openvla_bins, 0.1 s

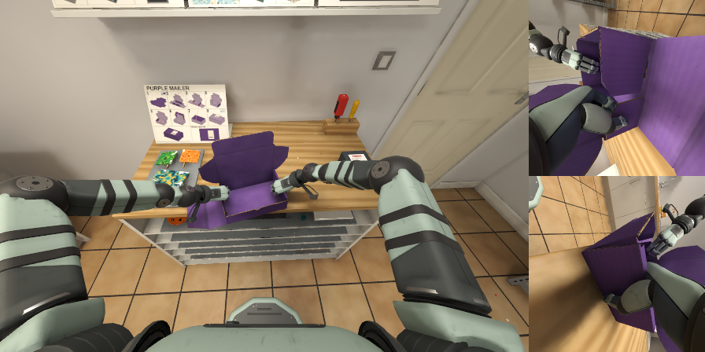R 65 69 793, -10 27 96, -96 23 -17, 4, tips 14 30 104, 18 46 104, 3 46 104, -10 46 102. L -180 80 748, -16 6 98, -98 7 -17, 0, tips 12 -33 104, 17 -45 105, 2 -44 104, -10 -42 103. Base. Head 0 50. Camera 1520, 0 -64 -77

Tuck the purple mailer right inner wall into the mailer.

128 128 128 128 128 128 0 128 128 128 128 128 128 128 128 128 128 128 128 128 128 128 128 128 128 0 128 128 128 127 127 128 128 128 128 127 126 128 128 128 128 128 128
